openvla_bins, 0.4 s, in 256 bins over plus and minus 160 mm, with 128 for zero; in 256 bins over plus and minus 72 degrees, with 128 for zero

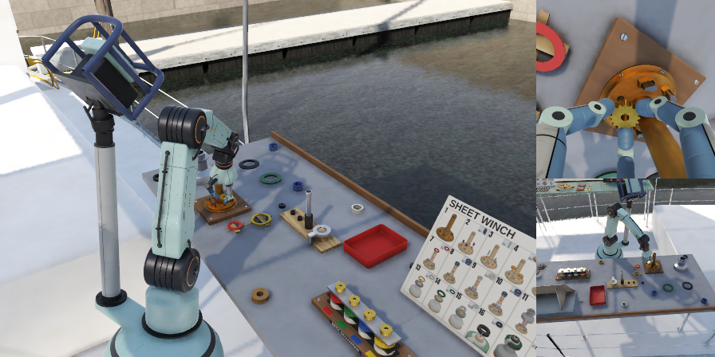R -161 63 1689, -8 74 67, -50 -61 62, 27, tips 0 -22 146, 18 10 146, -19 11 146. Base. Camera 941, -5 -87 -49

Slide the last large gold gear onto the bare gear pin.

129 130 133 128 128 128 22 128 128 128 128 128 128 128 128 128 128 128 128
